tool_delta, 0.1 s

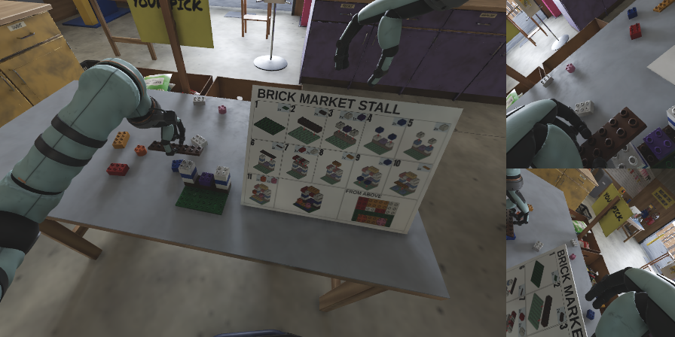R 168 148 331, 0 100 0, -49 0 87, 52, tips 13 7 104, 18 71 105, 3 71 105. L -179 364 365, 9 97 -22, -11 -21 -97, 16, tips 14 -19 91, 14 -58 92, 5 -37 55. Base. Camera 1271, 1 77 64, 100 -2 0

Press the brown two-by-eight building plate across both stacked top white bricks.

R500500500500500500501t500501500i500500500m500500500 L541513511495500509485t500498499i501505498m500500501 B500500500
